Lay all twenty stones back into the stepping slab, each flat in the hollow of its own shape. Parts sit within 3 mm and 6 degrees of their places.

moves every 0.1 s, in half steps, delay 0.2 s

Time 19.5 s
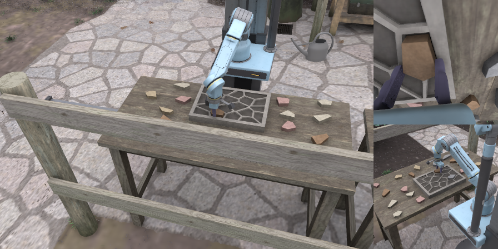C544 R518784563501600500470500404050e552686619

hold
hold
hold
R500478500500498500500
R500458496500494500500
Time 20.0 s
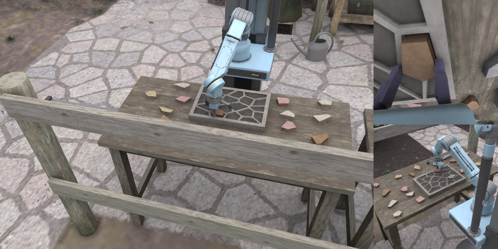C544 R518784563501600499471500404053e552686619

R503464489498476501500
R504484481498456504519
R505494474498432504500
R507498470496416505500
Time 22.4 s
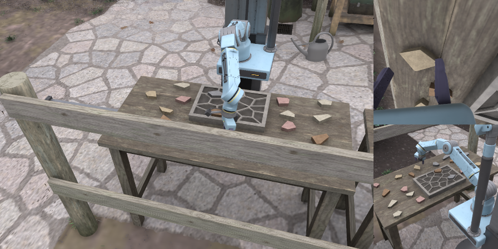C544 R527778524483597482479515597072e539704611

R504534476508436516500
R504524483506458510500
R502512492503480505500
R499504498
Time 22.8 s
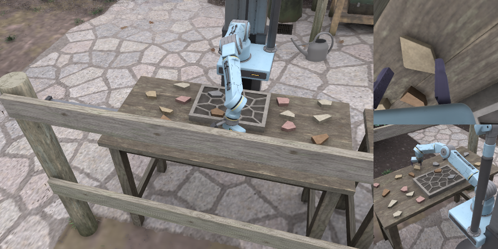C544 R529783518481596479433503574072e540713608

hold
R500500500500500500500
hold
R500502500
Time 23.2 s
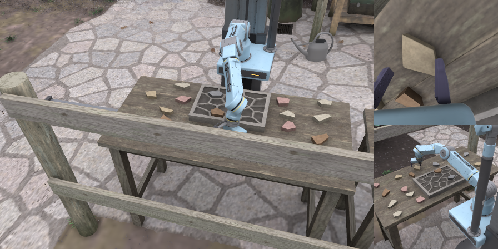C544 R529785517480596478426500568072e540715607

R500516500
R500530500
R500532500
R500522500498500501500
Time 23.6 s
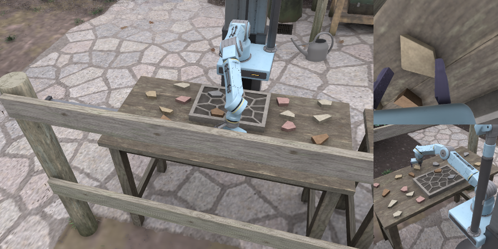C544 R529787517480596478426500568072e540716606

R502510499
R503504498
hold
hold
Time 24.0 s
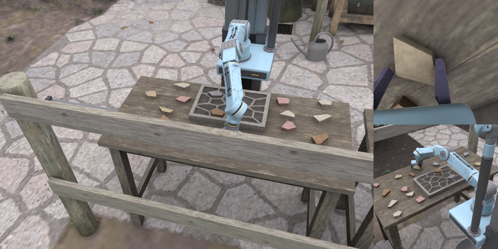C544 R529791517480595478426500568072e540718606

R500498500500500500460
R500500500500500500460
R500500500500500500460
R500500500500500500460
R500500500500500500490
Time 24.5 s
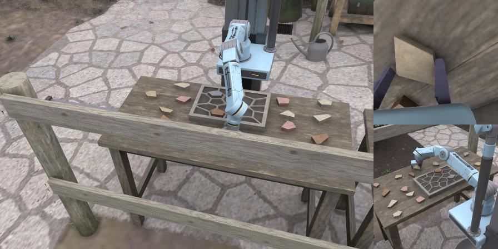C544 R529791517480595478426500568064e541718606

R500500500500500500490
R500500500500500500490
hold
hold
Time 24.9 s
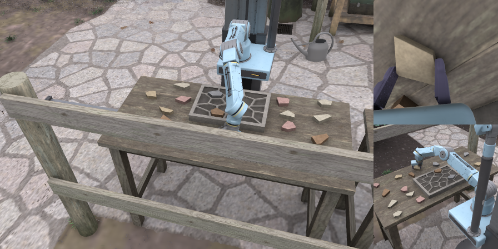C544 R529791517480595478426500568061e541718606

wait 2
R505478516500510500500
R513452536500524500500
R524430565500542500500
R533428590500560500500
R538448606500570500500
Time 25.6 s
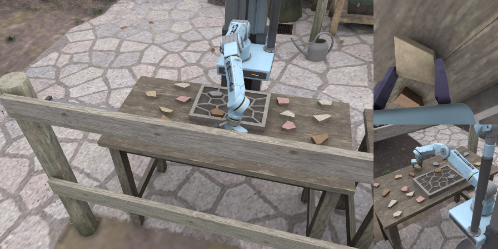C544 R531785522477595480436500576061e541711608

R539474612502574499500
R541492611502574499500
R542496613501574502500
R541498611501572502500
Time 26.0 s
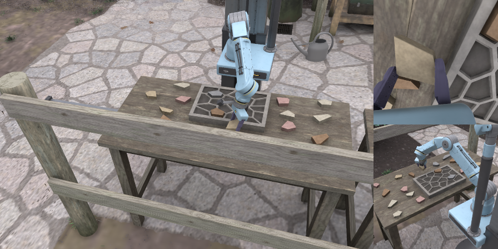C544 R539776546471596494483501599061e549688617

R544500612502574499500
R543498610502572499500
R540498602503566501500
R530500575501550502500
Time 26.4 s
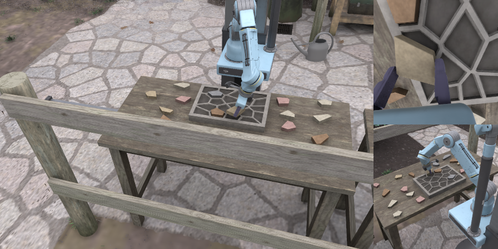C544 R548776570473596510537500593061e557676626

R520500547500532500500
R509500522500516500500
hold
R502500499
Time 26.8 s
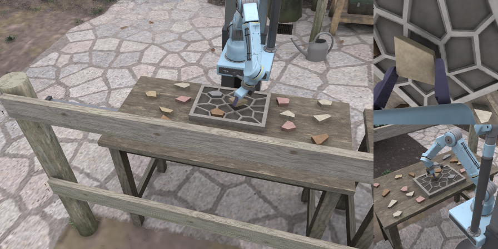C544 R554776585478596519565500576061e561670632

hold
R500500500
R502512499
R502526499
R500530500
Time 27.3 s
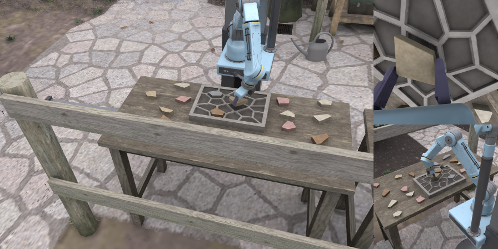C544 R554776585478596519566500575061e561670632

R500528500
R500522500
R500514500
R500506500
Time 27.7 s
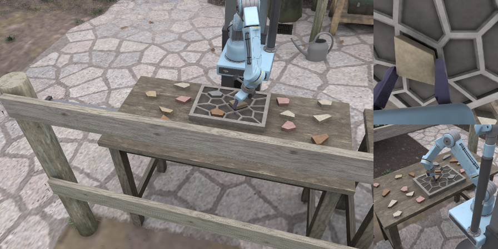C544 R554781585478596519566500576061e561673629

hold
hold
R500502500500500500510
R500502500500500500503
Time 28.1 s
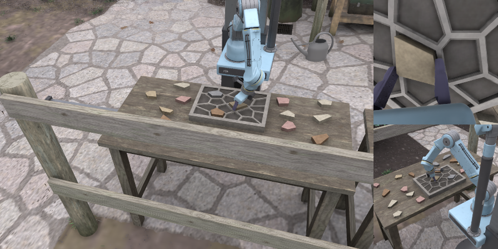C544 R554784585478596519566500575061e561674628

hold
hold
hold
hold
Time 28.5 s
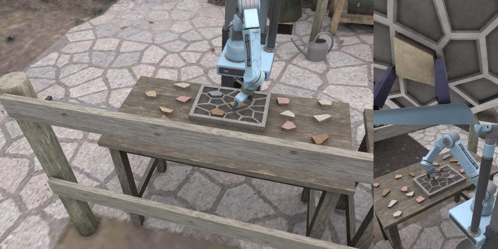C544 R554784585478596519566500575064e561674628

hold
R500474500
R501450502
R501460502
hold
R500502500
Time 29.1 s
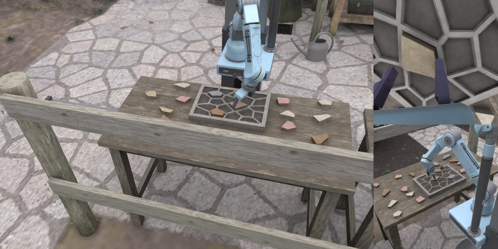C544 R554779585478596519566501575064e561671630

hold
hold
hold
B500504500
B500515500
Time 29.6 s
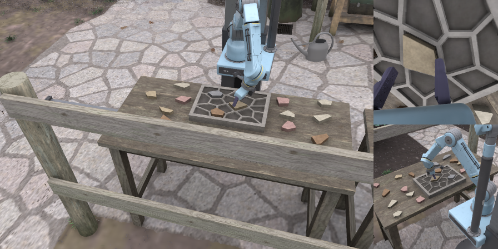C544 R554777585478596519566500575064e561670631

B499530500
B499544500
B500551500
B499552500
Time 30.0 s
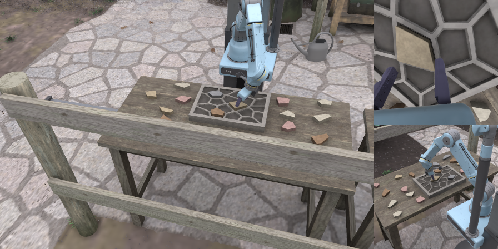C544 R560777583478596519566500575064e567670630

B499546501
B499535500
B499521500
hold
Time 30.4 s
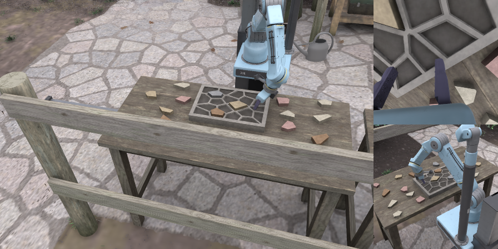C544 R582777577478596519565501576064e588670623

hold
hold
hold
hold
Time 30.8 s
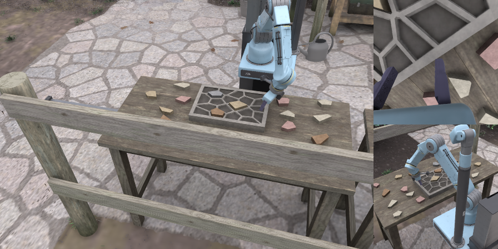C544 R586777575478596519566500575064e594670622

R516500483500492496500
R534500464500482493500
R559502440500468488500
R581502419498458482500
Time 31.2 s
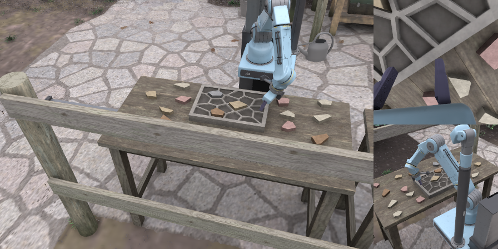C544 R588777574479596518564500577064e593671621

R589502409497454480500
R592502405497450480500
R593504404496448482500
R593508404493450481500
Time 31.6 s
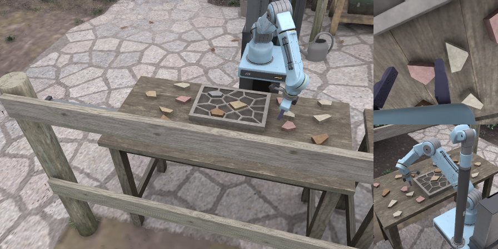C544 R604777558485598512538494592064e596678614

R593522407492450484500
R588536410490452485500
R568538432493464488500
R542528455494476494500
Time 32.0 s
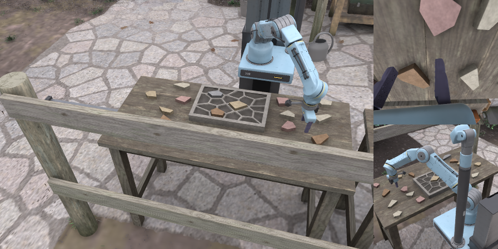C544 R625779538495600505499495600064e601694603

R521514477496488498500
hold
R499500498499500498500
hold
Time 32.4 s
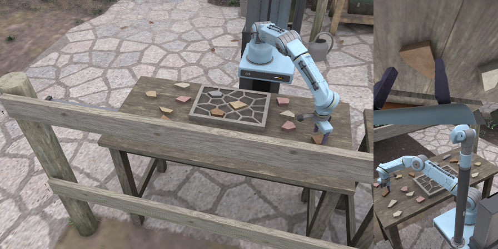C544 R636785527500600501479499598064e607708598

R500504500
R500516500
R499528498497502499500
R499530498
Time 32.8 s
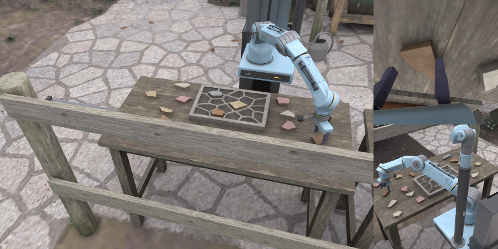C544 R635786527500600500479500598064e606708598

R498522501500500500460
R500512500500500500460
R501504497500500500460
R501500497500500500460
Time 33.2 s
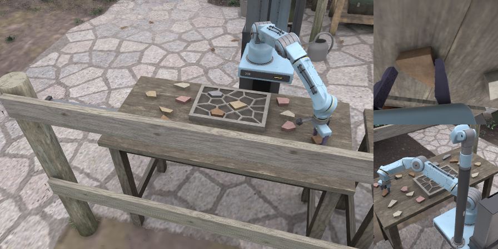C544 R635791527501600499480501598063e606710597

R501500497500500500490
R500500500500500500490
R500500500500500500490
hold
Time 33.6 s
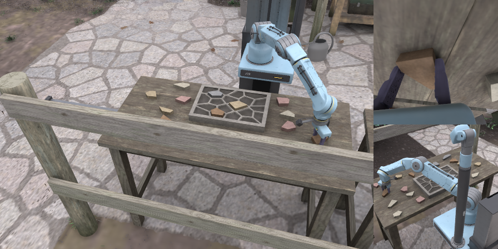C544 R635792526501600499480501598052e606711596

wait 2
R487478510500502500500
R472452522
R447428543500506500500
R428422559500508500500
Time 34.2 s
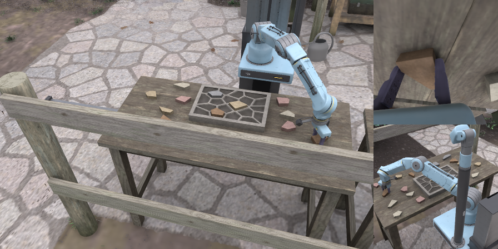C544 R634790527500600499480501598051e605709597

R417436568500510500500
R414460570502510499500
R414482570502510499500
R412494571500510500500
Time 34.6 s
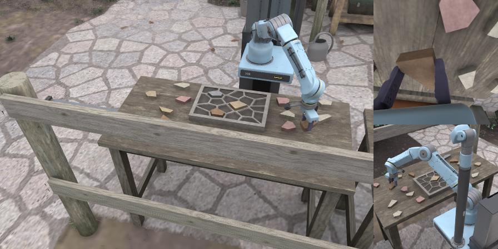C544 R622777537500600498485502599051e594688607

R413498573500510500500
R412498574502510499500
R411498572500510500500
R412498571500510500500
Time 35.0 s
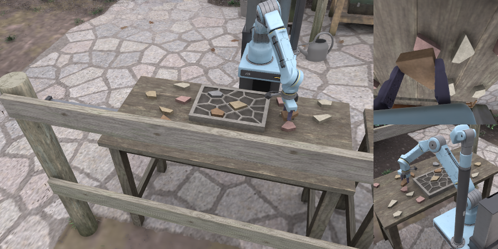C544 R600773554501600499494501600051e582675618

R412498571500510500500
R412498571500510500500
R411500572502510499500
R411500572502510499500
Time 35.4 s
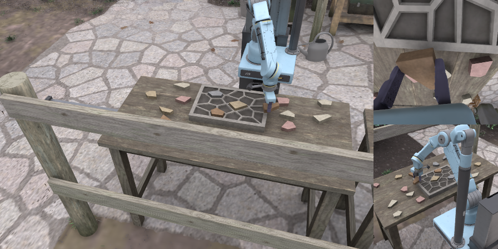C544 R581773570501600499501501600051e572667629

R412498571500510500500
R415498572500510500500
R415498572501510502500
R411500572501510502500
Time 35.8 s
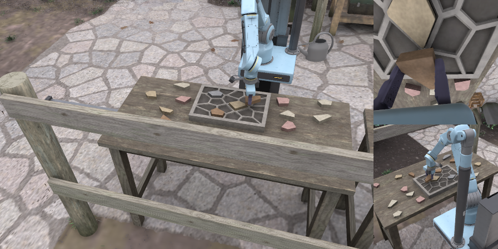C544 R561773585501600499509501600051e562662640

R412498571500510500500
R411500572500510500500
R412502571500510500500
R412504571500510500500
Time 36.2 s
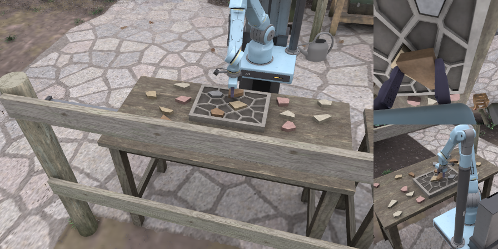C544 R541773601500600499517501599051e554660651

R414508570500510500500
R421512563500508500500
R441510549500506500500
R462506530500504500500
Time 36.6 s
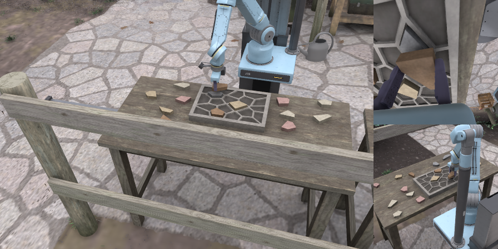C544 R524774615500600499523500597051e546660661

R483502515
hold
hold
hold
